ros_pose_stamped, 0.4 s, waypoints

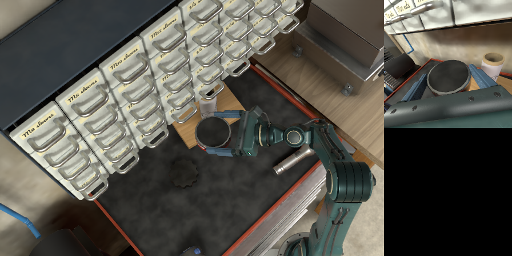R 401 -24 191, 78 55 -31, 57 -82 0, 98. Camera 23 298 1277, 36 -24 -90, -67 -74 -7
pose: {position: {x: 0.4009, y: -0.0238, z: 0.1906}, orientation: {x: -0.772, y: -0.242, z: -0.560, w: 0.178}}
gripper: {position: 0.0975}

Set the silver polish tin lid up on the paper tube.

pose: {position: {x: 0.4454, y: -0.0618, z: 0.2215}, orientation: {x: -0.800, y: -0.110, z: -0.584, w: 0.083}}
gripper: {position: 0.0875}
